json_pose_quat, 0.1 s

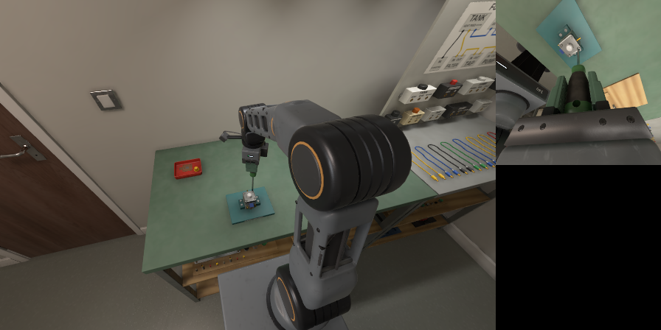R 446 14 235, 0 0 -100, 90 -43 0, 31. Base. Head -15 47. Camera 17 146 714, 66 -18 -73, -26 -97 0
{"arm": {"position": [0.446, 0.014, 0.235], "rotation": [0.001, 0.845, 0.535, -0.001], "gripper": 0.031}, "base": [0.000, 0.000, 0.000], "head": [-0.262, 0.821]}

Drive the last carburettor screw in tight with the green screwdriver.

{"arm": {"rotation": [-0.002, 0.679, 0.734, -0.004], "gripper": 0.024}}
